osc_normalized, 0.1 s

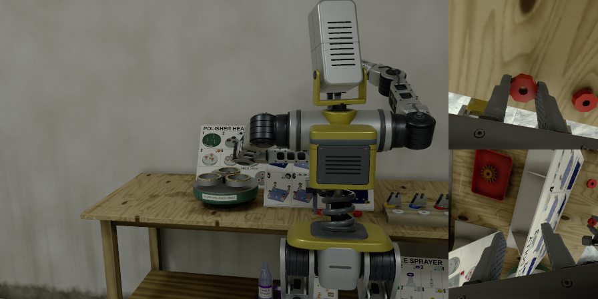R 530 -19 363, 1 0 -100, -90 -44 -1, 45. L 240 36 37, 0 0 -100, 2 -100 0, 30. Base. Camera -1278 110 594, 96 17 -21, 17 -98 -3

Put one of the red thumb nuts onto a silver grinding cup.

[0.000, 0.000, 0.000, 0.000, 0.000, 0.000, 0.18, 0.062, 0.101, 0.055, -0.004, -0.001, 0.012, 0.98, 0.000, 0.000, 0.000]
